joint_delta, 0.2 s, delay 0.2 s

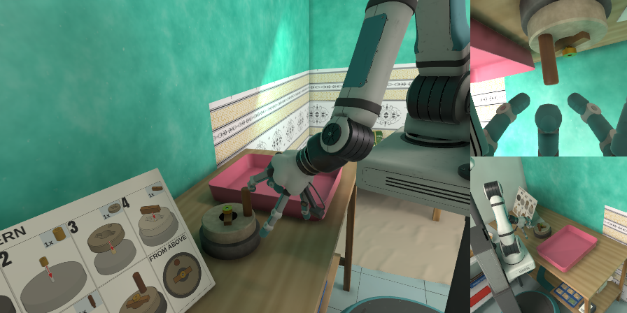R joints -79 17 137 99 -51 -60, 326 353 179, 79 1 -62, 55 45 70, 101, tips 0 -124 123, 112 -36 129, 18 25 147, 12 -17 93, -29 -10 147. Torso joints 668. Base. Camera -72 804 489, 69 -63 -34, -70 -71 -10

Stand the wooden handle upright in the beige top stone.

R450441506580463442499t500500500i500500500m500500500r500500500l500500500 B500500500
